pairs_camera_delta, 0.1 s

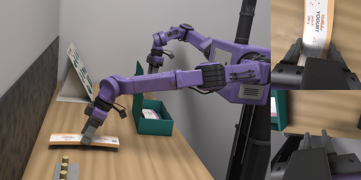R 88 -68 1673, -20 95 24, -43 -30 85, 29. L -182 168 1125, -49 86 17, -13 -26 95, 68. Base. Camera 507, 11 -96 -25

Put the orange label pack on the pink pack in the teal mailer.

R: position x=+1 y=-1 z=+0 rotation rx=+0.0 ry=+0.0 rz=+0.1 | L: position x=+63 y=-34 z=-19 rotation rx=-0.5 ry=+4.3 rz=+1.1 grip=-3 | base forward=+0 left=+0 turn_left=+0.0
